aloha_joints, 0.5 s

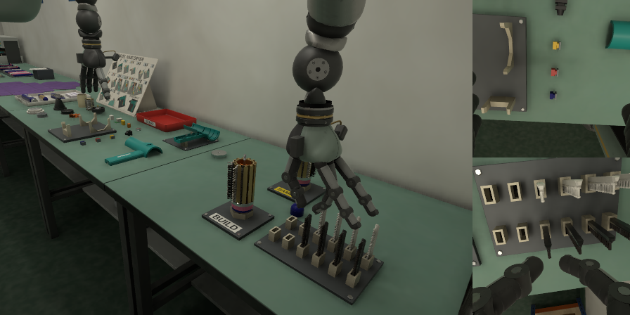R joints 94 73 -126 108 -62 -13 -147, 400 -457 123, 0 -9 -100, 0 -100 9, 14, tips 0 -16 145, 23 102 129, 0 15 147, -23 95 136. L joints -46 120 9 115 -45 3 -139, 402 437 183, 0 0 -100, 0 -100 0, 126, tips 0 76 145, 23 -74 147, 0 -74 147, -23 -74 147. Torso joints 824. Base. Camera -48 -697 404, 67 64 -38, 70 -71 4
[-0.804, 2.094, 0.160, 2.011, -0.787, 0.052, -2.421, 1.00, 0.000, 0.076, 0.145, 0.023, -0.074, 0.147, 0.000, -0.074, 0.147, -0.023, -0.074, 0.147, 1.643, 1.273, -2.194, 1.878, -1.084, -0.218, -2.570, 0.11, 0.000, -0.016, 0.145, 0.023, 0.102, 0.129, 0.000, 0.015, 0.147, -0.023, 0.095, 0.136, 0.824, 0.000, 0.000, 0.000]

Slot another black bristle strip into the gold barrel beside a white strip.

[-0.804, 2.094, 0.160, 2.010, -0.787, 0.052, -2.421, 1.00, 0.000, 0.076, 0.145, 0.023, -0.074, 0.147, 0.000, -0.074, 0.147, -0.023, -0.074, 0.147, 1.593, 1.248, -2.202, 1.843, -1.027, -0.228, -2.590, 0.02, 0.000, -0.011, 0.145, 0.023, 0.103, 0.129, 0.000, 0.010, 0.147, -0.023, 0.103, 0.129, 0.824, 0.000, 0.000, 0.000]
